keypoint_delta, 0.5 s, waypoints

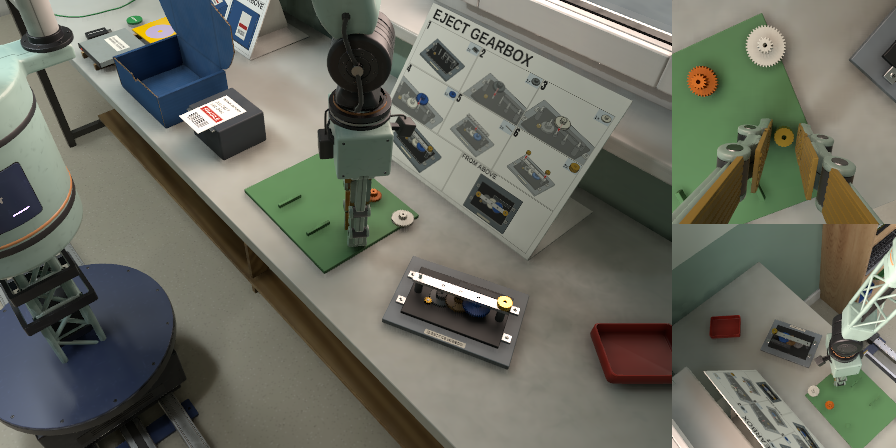R 32 722 686, 0 100 0, 12 0 -99, 30. Camera 757, 0 72 69, 100 0 0

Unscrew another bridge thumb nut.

R484440496545498494540494493
